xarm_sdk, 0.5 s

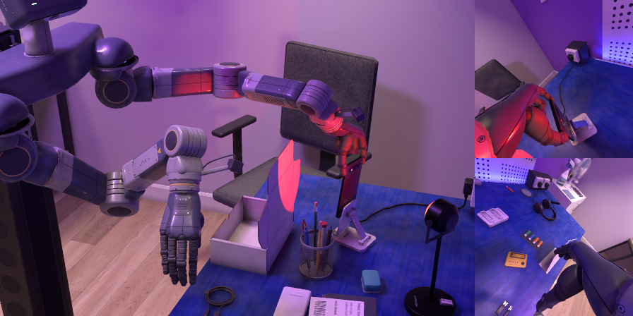R 471 -172 974, 1 3 -100, 30 -95 -3, 96, tips 15 -12 123, 21 106 124, 4 106 125, -13 107 122, -28 104 102. L 680 344 974, 15 -7 -99, -37 -93 1, 48, tips 15 -4 125, 15 -89 126, 6 -44 64, -9 -40 57, -21 -40 52. Base. Camera 953 -1106 1722, -34 83 -45, 93 37 -2
right.set_servo_cartesian([471.1, -171.7, 973.6, -178.6, -1.3, 17.3])
right.set_gripper_position(850)
right.move_thumb(14.9, -12.0, 123.1)
right.move_index(21.1, 105.6, 124.2)
right.move_middle(3.9, 106.3, 125.3)
right.move_ring(-12.6, 106.7, 121.6)
right.move_little(-28.2, 104.4, 102.2)
left.set_servo_cartesian([680.3, 344.2, 974.0, 179.4, -9.2, -21.3])
left.set_gripper_position(424)
left.move_thumb(15.2, -3.6, 124.8)
left.move_index(15.1, -89.1, 126.1)
left.move_middle(6.0, -44.0, 63.9)
left.move_ring(-9.4, -40.4, 57.3)
left.move_little(-21.2, -39.8, 52.2)
base.move(0.0, 0.0, 0.0)

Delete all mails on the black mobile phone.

right.set_servo_cartesian([470.6, -171.4, 973.9, -178.6, -1.3, 17.3])
left.set_servo_cartesian([669.2, 379.6, 1039.2, 177.8, -13.0, -33.4])
left.set_gripper_position(293)
left.move_thumb(16.2, -21.3, 124.4)
left.move_index(16.3, -71.2, 125.5)
left.move_middle(6.0, -45.0, 62.4)
left.move_ring(-10.2, -42.2, 56.0)
left.move_little(-21.4, -41.5, 50.5)
